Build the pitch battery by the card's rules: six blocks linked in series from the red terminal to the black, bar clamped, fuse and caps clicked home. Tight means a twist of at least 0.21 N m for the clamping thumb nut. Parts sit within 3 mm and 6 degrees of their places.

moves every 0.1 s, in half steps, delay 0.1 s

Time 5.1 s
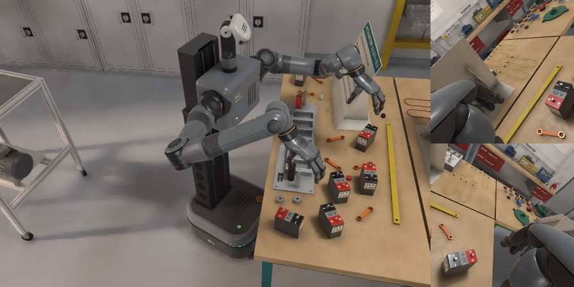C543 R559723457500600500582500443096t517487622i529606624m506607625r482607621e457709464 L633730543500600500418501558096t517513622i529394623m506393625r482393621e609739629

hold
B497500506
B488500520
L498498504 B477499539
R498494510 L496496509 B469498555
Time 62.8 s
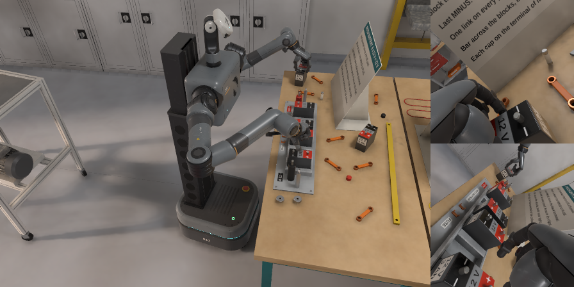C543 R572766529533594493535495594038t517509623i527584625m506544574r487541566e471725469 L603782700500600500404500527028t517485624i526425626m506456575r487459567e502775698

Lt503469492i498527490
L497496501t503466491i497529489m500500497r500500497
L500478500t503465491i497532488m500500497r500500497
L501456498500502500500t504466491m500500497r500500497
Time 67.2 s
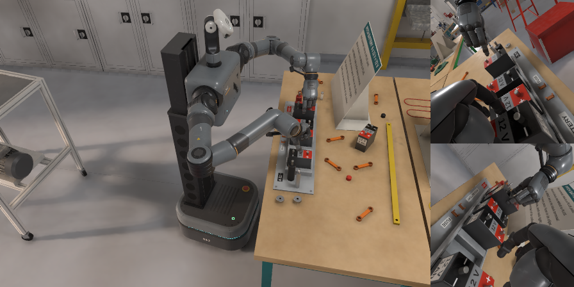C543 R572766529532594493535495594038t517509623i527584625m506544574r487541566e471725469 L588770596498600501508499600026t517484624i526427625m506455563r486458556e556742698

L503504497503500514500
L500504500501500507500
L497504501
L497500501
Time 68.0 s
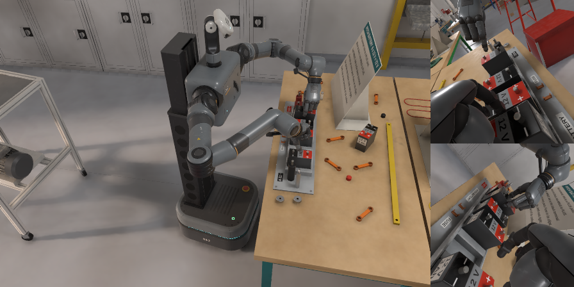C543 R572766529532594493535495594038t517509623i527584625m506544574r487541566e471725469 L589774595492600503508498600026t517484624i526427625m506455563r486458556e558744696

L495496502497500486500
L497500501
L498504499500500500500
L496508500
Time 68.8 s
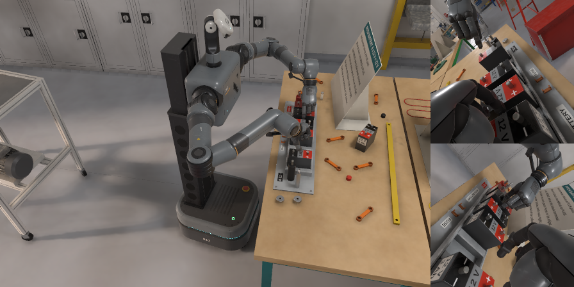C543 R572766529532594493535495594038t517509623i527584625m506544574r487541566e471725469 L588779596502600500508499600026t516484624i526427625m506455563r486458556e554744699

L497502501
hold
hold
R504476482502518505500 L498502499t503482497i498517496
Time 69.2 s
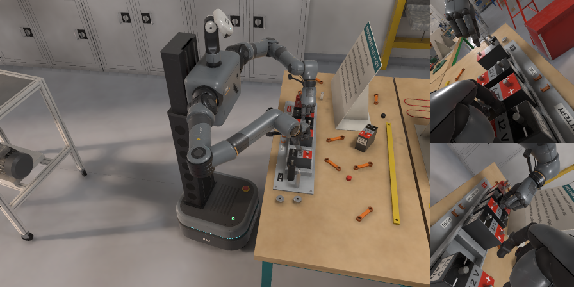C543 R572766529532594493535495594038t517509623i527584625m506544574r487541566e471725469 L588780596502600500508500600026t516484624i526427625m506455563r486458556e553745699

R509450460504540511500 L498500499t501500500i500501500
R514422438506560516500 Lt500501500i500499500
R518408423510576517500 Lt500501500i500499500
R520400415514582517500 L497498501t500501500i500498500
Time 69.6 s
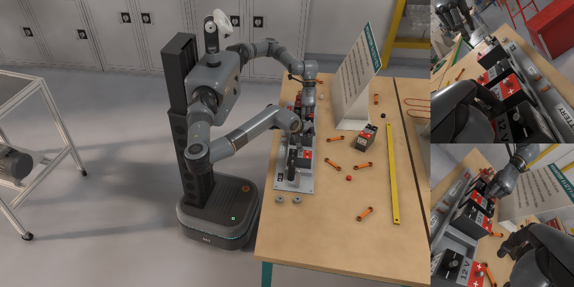C543 R573757521523597488558496581038t517509623i527584625m506544574r487541566e469719469 L588780596502600500508499600029t516486624i526425625m506455563r486458556e553745699

R518402414517584516500 L497494501t500502500i500497500
R516408413520584515500 L500476500t501507499i501491499m500501504r500501504
R517418416519578511500 L503460497500498500500t501505499i501489499m500502507r500502506
R514446434515562506500 L519454491499492497500t501503500i501494500m500502507r500502507
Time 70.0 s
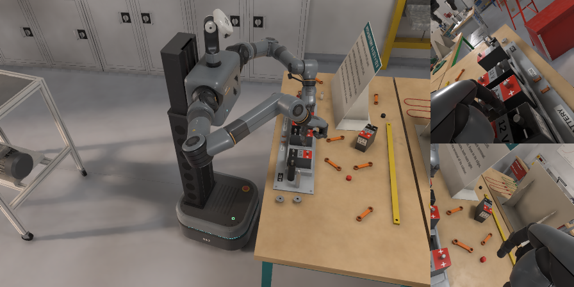C543 R576738505506599490592499539038t517509623i527584625m506544574r487541566e470712470 L587779596502600500508499600032t516488624i526423625m506455564r486458556e554744699

R509476454510544502500 L539458480500482496500t500499500i500499500m500500506r500501506
R503494477506522501500 L568466464500468491500i500502500m500499504
R501500492 L591474452499458487500i500502500m500499503r500500502
L602482446500452485500r500500501
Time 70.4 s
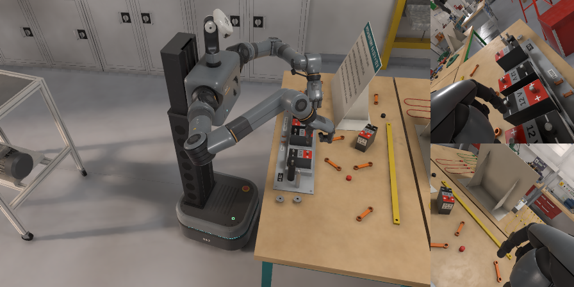C543 R579729493500600500600500499038t517509623i527584625m506544574r487541566e472710470 L594770593505600501498500600039t517491623i527415625m506457572r487460565e559742695

L607488444500450485500m500500501r500500501
L607494444501450483500
L606498442504450482500
L606502442505450483500
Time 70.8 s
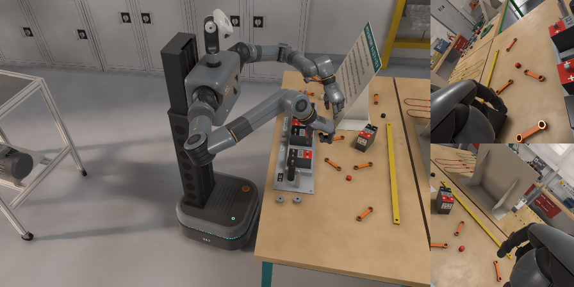C543 R579729493499600501600501498038t517509623i527584625m506544574r487541566e472710470 L619766580515599505460501592037t517491623i527417625m506456575r487460567e570745680

L606506442507450484500
L605512443507452484500
L600516446509454484500
L580522456507464488500
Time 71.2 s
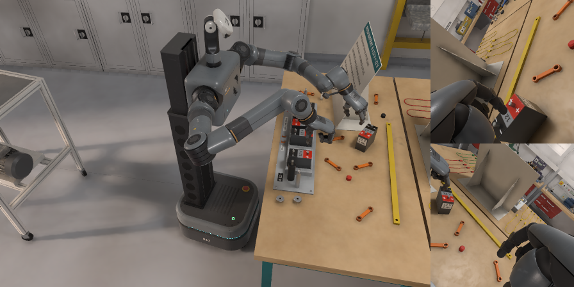C543 R579729493499600500600501498038t517509623i527584625m506544574r487541566e472710470 L639767569520597515433502574037t517491623i527417625m506456575r487460567e579744657

L554526471506476492500
L527520488502488495500
L508508497
hold
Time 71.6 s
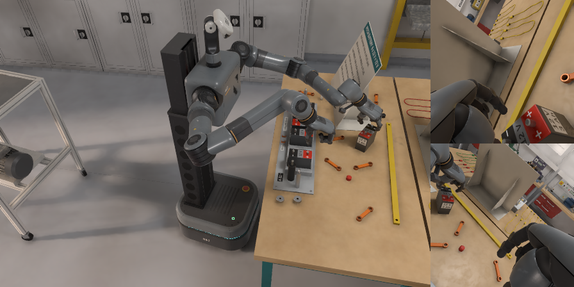C543 R579729492499600501600501498038t517509623i527584625m506544574r487541566e472710470 L654771561522594525417504556037t517491623i527417625m506456575r487460567e580743641

hold
hold
hold
R500500500
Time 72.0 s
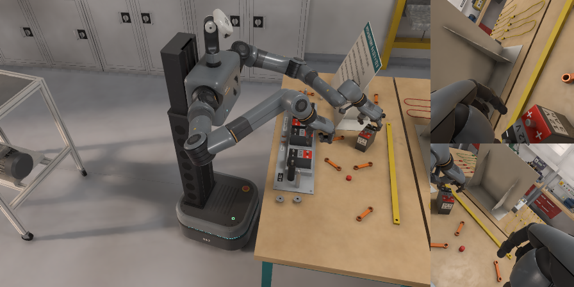C543 R579729493499600501600501498038t517509623i527584625m506544574r487541566e472710470 L655771561522594525417505556037t517491623i527417625m506456575r487460567e580743641

R500500500 L501502503
hold
hold
hold
L500508500
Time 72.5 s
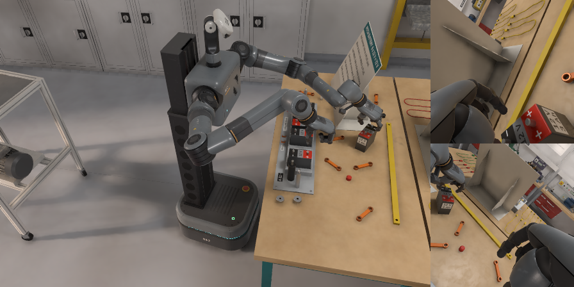C543 R579729492499600501600501498038t517509623i527584625m506544574r487541566e472710470 L655772562522594525418505556037t517491623i527417625m506456575r487460567e580743642

L502516501
L501522503
L501524503
L500526500501500498500
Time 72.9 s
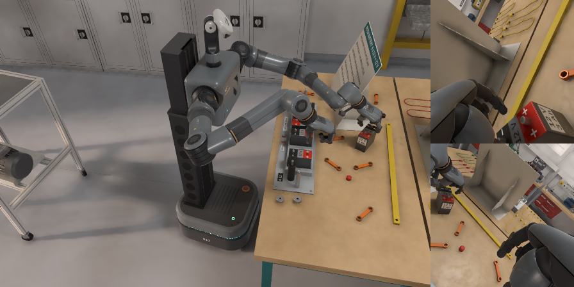C543 R579729492499600501600501498038t517509623i527584625m506544574r487541566e472710470 L655775562522594525417505556037t517491623i527417625m506456575r487460567e580745642

L500526500
L500524500
L500518500
L500510500
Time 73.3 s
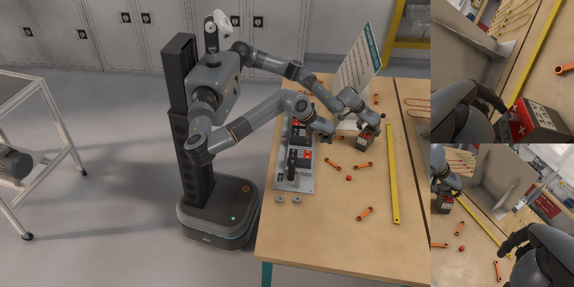C543 R579729492499600501600501498038t517509623i527584625m506544574r487541566e472710470 L655780562523594526417505556037t517491623i527417625m506456575r487460567e579747642

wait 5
L500498500
hold
L500498500
hold
hold
Lt500495500i499506500
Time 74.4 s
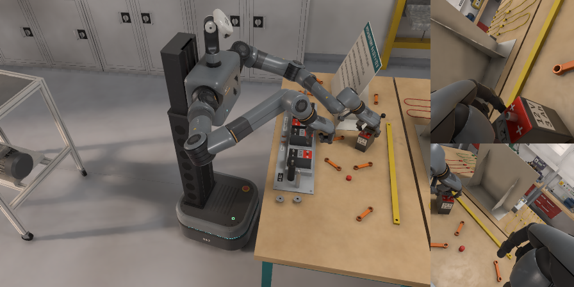C543 R579729492499600501600501498038t517509623i527584625m506544574r487541566e472710470 L655781562523594525417505556037t517491623i527417625m506456575r487460567e579747642

L500502500t500490500i499511500
Lt500489500i499512500
Lt500495500i499512500
Lt501496500i500506499
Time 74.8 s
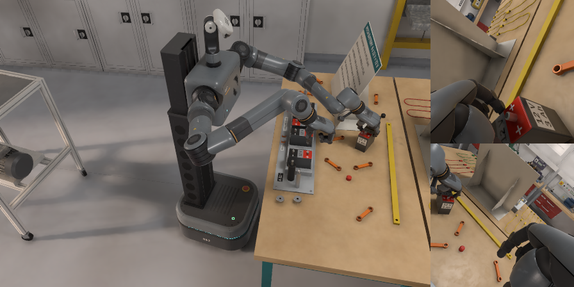C543 R579729493499600501600501498038t517509623i527584625m506544574r487541566e472710470 L655781562523594525417505556028t516485623i526425625m506456575r487460567e579747642

Lt502483497i499517495m500500497r500500497
Lt503471493i498527490
L499498502t503468492i498530490m500500497r500500497
L499480502t503467491i497532489m500500497r500500497e505486504
L497460501t504467491m500500497r500500497
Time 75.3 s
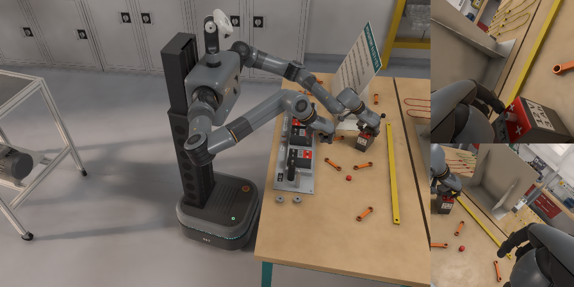C543 R579729492499600501600501498038t517509623i527584625m506544574r487541566e472710470 L655782562523594525417505556026t516483623i526426625m506456572r487460564e579747642

L483438495498506499500m500500497r500500497
L461424489498514499500m500500497r500500497
L436414487500524500500
L419414484500530500500t506467491i497532488m500500497r500499498
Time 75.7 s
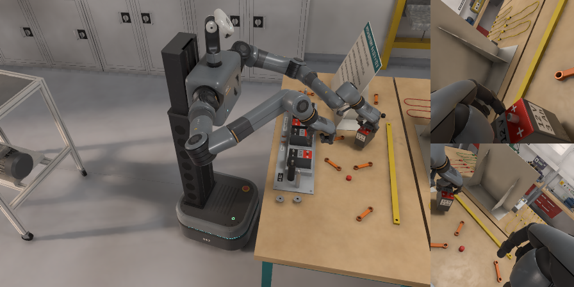C543 R579729492499600501600501498038t517509623i527584625m506544574r487541566e472710470 L652773561524594524420505560025t514483623i526427625m506456568r487460560e580744644

L414422482500532500500
L410432482500532500500e502486525
L406436481499534502500m500499498r500499499e503484523
L404440480499536502500e503484519
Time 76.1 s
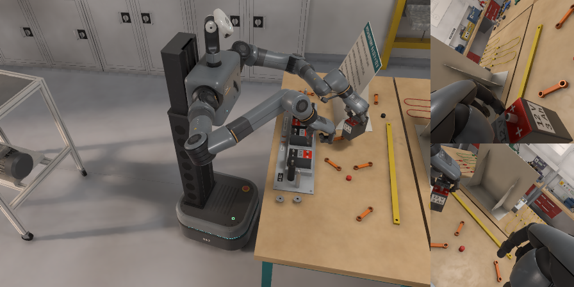C543 R579729492499600501600501498038t517509623i527584625m506544574r487541566e472710470 L634758557529594518436505577025t515483623i526427625m506456565r487459558e580742650

L401444481500538500500
L398450479500538500500
L396458479501538503500
L396466479501538503500
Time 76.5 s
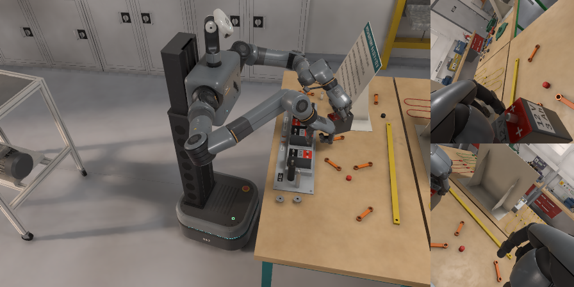C543 R579729492499600501600501498038t517509623i527584625m506544574r487541566e472710470 L614748553533594510459505591026t515483623i526427625m506455563r487458557e581740654

L394480478499540502500
L393496480499540502500
L401520481499538502500
L411542483499534502500
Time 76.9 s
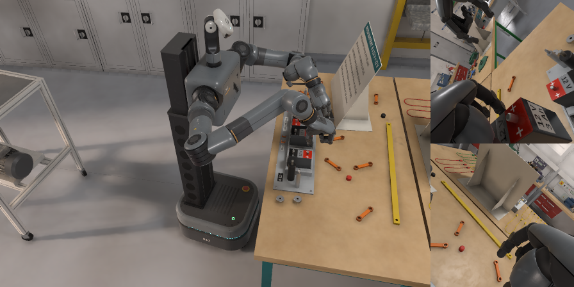C543 R579729492499600501600501498038t517509623i527584625m506544574r487541566e472710470 L592746548534594500487504599026t515483623i526427625m506455563r487458557e580741653

L432568486499526502500
L454582491500516500500t507467491r500499499
L474578495500508500500
L487560499500504500500
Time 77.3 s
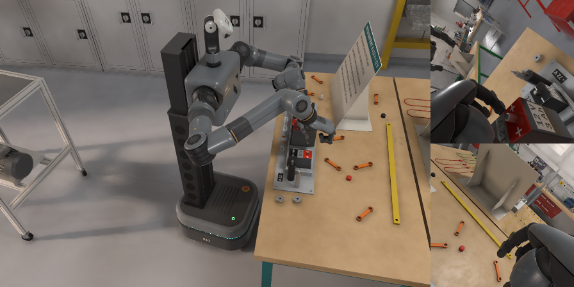C543 R579729492499600501600501498038t517509623i527584625m506544574r487541566e472710470 L578760545533594494506504600026t516483624i526427625m506455563r487458557e577749654

L493530501
hold
hold
L497492501
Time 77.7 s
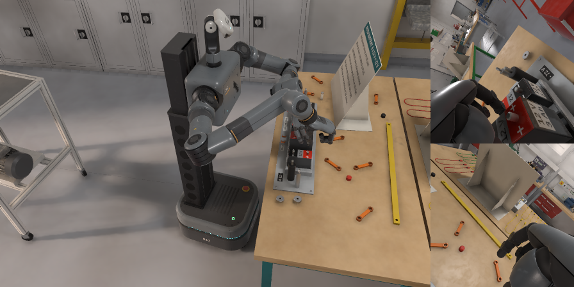C543 R579729492499600501600501498038t517509623i527584625m506544574r487541566e472710470 L576769545533594493508504600026t517484624i526427625m506455563r486457556e575753656

L497494501
L495498502499502493500
L489502504496502485500
L489504504496500485500
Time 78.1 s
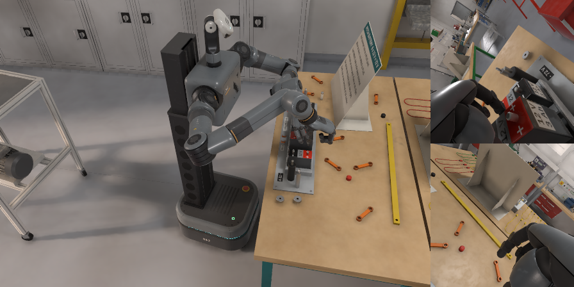C543 R579729492499600501600501498038t517509623i527584625m506544574r487541566e472710470 L576770544534594493508504600026t517484624i526427625m506455563r486457556e575753656

L492506503497500488500
L495504502499500493500
L497504501
L497502501
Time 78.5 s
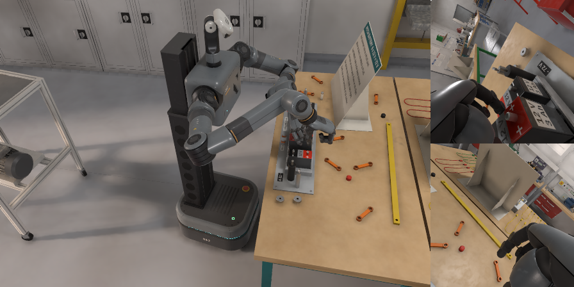C543 R579729492499600501600501498038t517509623i527584625m506544574r487541566e472710470 L575772545543590491510506599026t517484624i526427625m506455563r486457556e574756658

L497500501501500503500
L499496502501500512500t503466490
L500494500503500519500
L500496500505500519500
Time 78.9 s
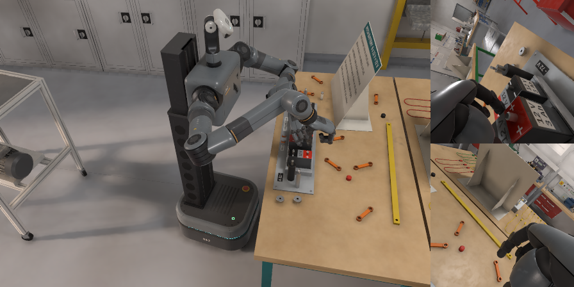C543 R579729492499600501600501498038t517509623i527584625m506544574r487541566e472710470 L575774545542590491509505599026t517484624i526427625m506455563r486457556e573756658

L500498500504500515500
L499500502
L497504501500502500500
L499508502
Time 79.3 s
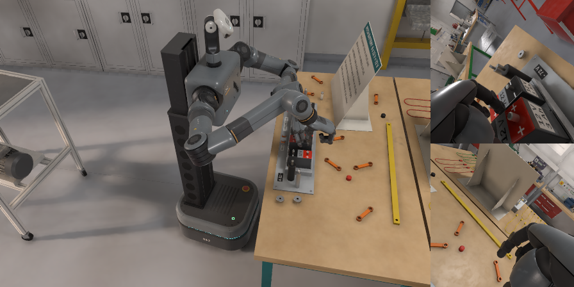C543 R579729492499600501600501498038t517509623i527584625m506544574r487541566e472710470 L576775545530595494508504600026t516483623i526426625m506455563r486457556e574755657

L502510501
L502510501
L502510501
L499506502
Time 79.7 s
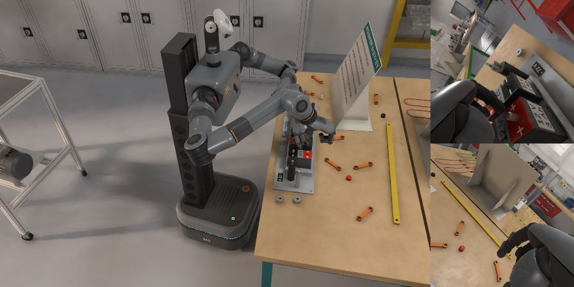C543 R579729492499600501600501498038t517509623i527584625m506544574r487541566e472710470 L576778545531595493509504600026t516483623i526426625m506455563r486457556e573757658

L497502501
L497498501
hold
L497496501500500500500
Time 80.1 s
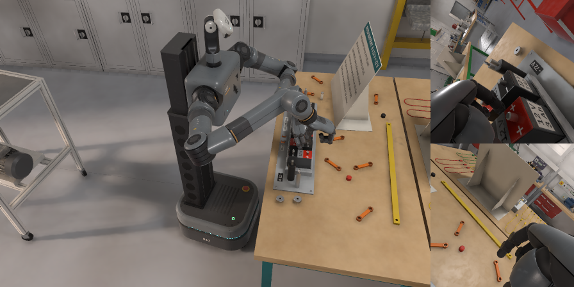C543 R579729492499600501600501498038t517509623i527584625m506544574r487541566e472710470 L577780545531595493509504600026t516483623i526426625m506455563r486457556e572757658

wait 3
Rt500498500i500503500m500500504
Rt500491501i501510501m500502521
Rt500483500i502516500m500523542
Rt500482498i501515498m500555542
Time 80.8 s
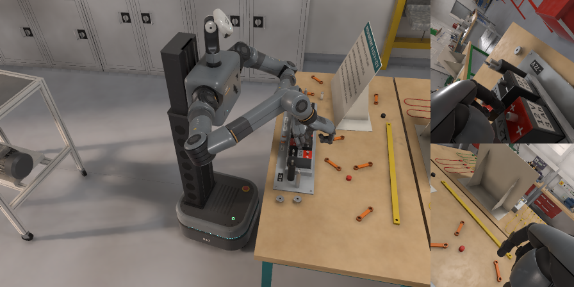C543 R579729492499600501600501498043t517506624i527588626m506543582r487541566e472710470 L576780545531595493508504600026t516483623i526426625m506455563r486457556e572758658

Rt500487497i501511497m500553526
Rm500535507
Rm500517500
hold
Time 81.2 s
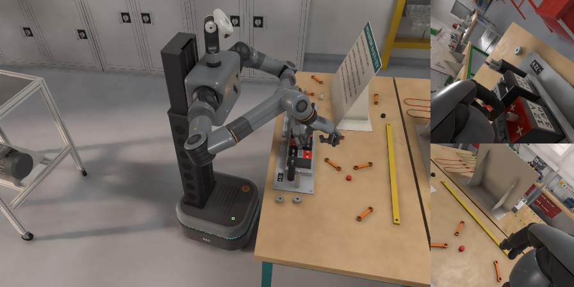C543 R579729492499600501600501498095t517488622i529601625m506599625r487541566e472710470 L576780545531595493508504600026t516483623i526426625m506455563r486457556e572758658

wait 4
Lt505467491
hold
hold
L497492501500500500500
hold
hold
hold
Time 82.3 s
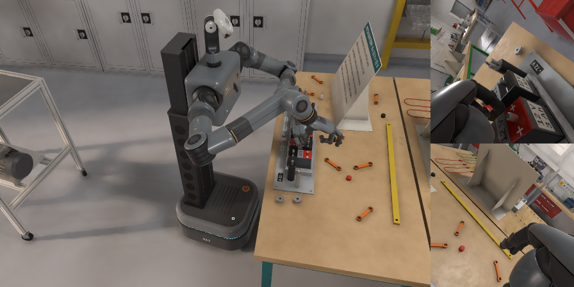C543 R579729492499600501600501498096t516487621i529602625m506607625r487541566e472710470 L576780545531595494508504600026t516483623i526426625m506455563r486457556e572758658

R515522491500510500500t500509502i500499500m500498500 L497494501t505473494i498527492
R534548478500520500500t500515502i499494500m500492500 L499500502t502490499i499511498
R552574466500528500500t500518502i499490500m500488500 Lt500501500i500499500
R565588456498536499500t500513501m500488500 L499498502t500501500i500499500
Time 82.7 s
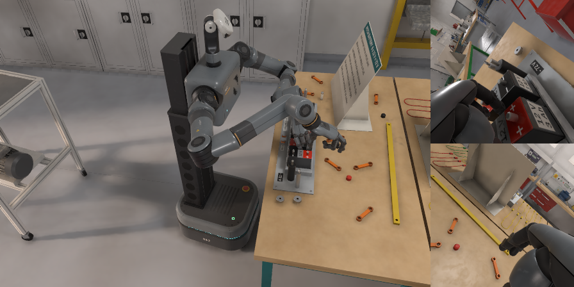C543 R584736489499600501599501489084t517498623i528597626m506601625r487541566e475713470 L576780545531595493508505600027t516484624i526426625m506455563r486457556e572758658

R573598453498540499500t500512500i499492499m500488500 Lt500501500i500499500
R573600453498540499500t500513500i499490500m500488500 L500494500t500502500i500498500
R573600453498540499500t500507500i499490500m500488500 L500478500t500505500i500496500m500500501r500500501
R573598453499540497500t500504500i499490500m500489500 L500460504t500507500i501491500m500501505r500501505
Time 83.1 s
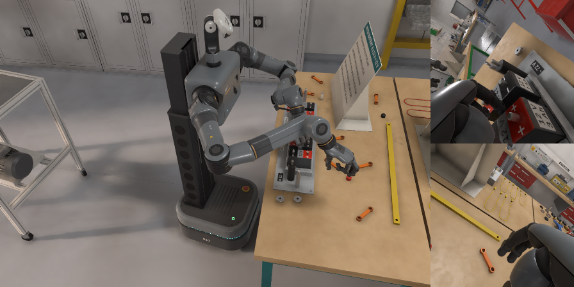C543 R599757479498600501592502461054t517514624i527584625m506585625r487541566e487723471 L577779545531595493508504600031t516487624i526423625m506455563r486457556e573757658

R573598453499540497500t500502500i500496500m500495500 L505446518501500503500t501504500i501494500m500502507r500503506
R573600453498540499500i500496500m500496500e575542539 L511438535501500507500m500501508r500502507
R573600453496540498500e581538549 L521434562503500514500m500500506r500501505
R572592455497538497500t501510498i499493499m500493498r500500498e584536558 L530434587505500519500t500499500i500501500r500500504
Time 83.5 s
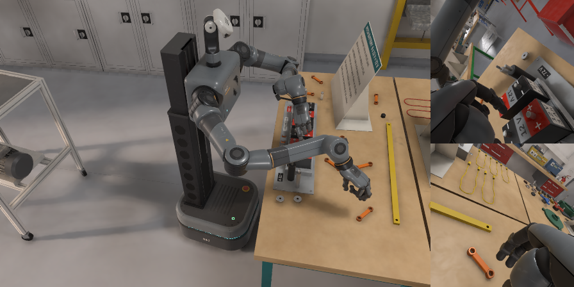C543 R614778469498600501577502436044t517517624i526577625m506577625r487541566e503734478 L578767550528596494508504600038t517491624i527416625m506457572r487460564e575752660

R558576462497532497500t500501500i500499500m500499500r500499500e575528559 L532440601506500522500m500500502
R542554473497524497500i500501500 L534448607505500524500
R522528485r500500501 L533456608507500525500m500500501
R507510494498504499500t500498500 L533466604507500525500
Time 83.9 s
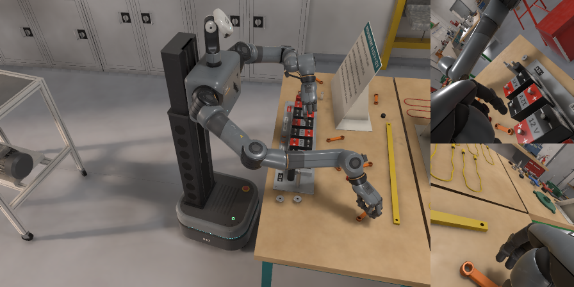C543 R625792463499600501563501422039t517520624i526575625m506575624r487540566e519739490 L584756568515599496508503600037t517491624i527417625m506457574r487460566e572744676

L525486583505500519500
L517504556503500512500
L511510529503500508500
hold
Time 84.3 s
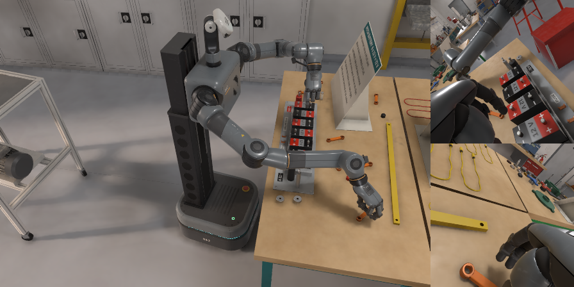C543 R626793462499600500561501421041t517518624i526576625m506576625r487540566e520740491 L589753587501600499508501600037t517491624i527417625m506456575r487460566e566741688

hold
hold
R497504503t500503500i500497500m500497500
R495508507500502500500t500506500i499495500m500495500
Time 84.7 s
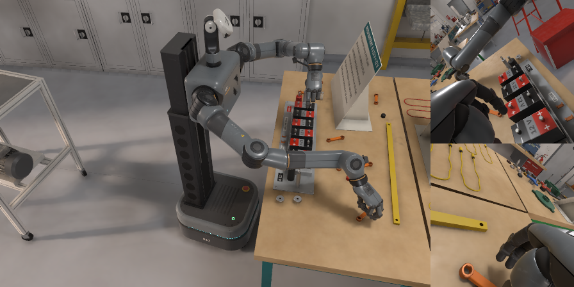C543 R626793462499600500561500421041t517518624i526576625m506575625r487540566e520740491 L589753587500600499508501600037t517491624i527417625m506456575r487460566e565741688

R493514506i499494500m500495500
R496520505t500505500i499494500m500495500
R497522503t500504500i499494500m500495500
R499520502501500498500t500504500i499494500m500495500
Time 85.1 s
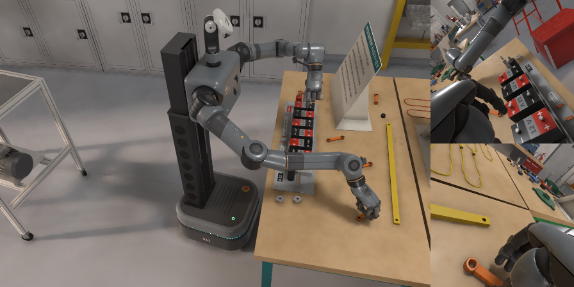C543 R625796463499600500561501420029t517523624i526569625m506570625r487540566e519741491 L589753587500600499508501600037t517491624i527417625m506456575r487460566e565741688

R499516502t500504500i499494500m500495500
R499514502t500504500i499494500m500495500
Rt500505500i499494500m500495500
R500504500t500505500i500498500m500494500
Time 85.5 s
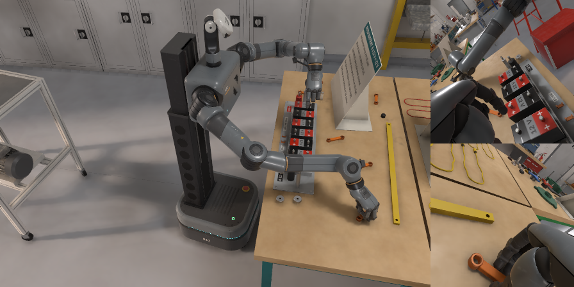C543 R625800463500600500561500420016t517529624i525561625m506563625r487540566e519743492 L589753587500600499508501600037t517491624i527417625m506456575r487460566e565741688

Rt500505500m500494500
Rt500501500m500494500
Rt500505499i500496499m500498499
Rt501511497i499493498m500496497r500500498
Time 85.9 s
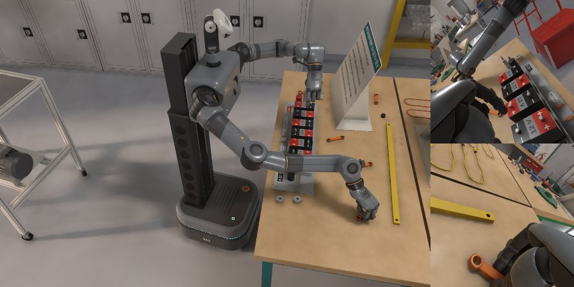C543 R625800463500600500561500421011t517531624i525560625m506558626r487540566e519743492 L589753587500600499508501600037t517491624i527417625m506456575r487460566e565741688

Rt502517494i499491497m500494496r500500497
Rt502517494m500493496r500500497
R498496499i499491497m500492496r500500497
R496478505500498500500r500500497
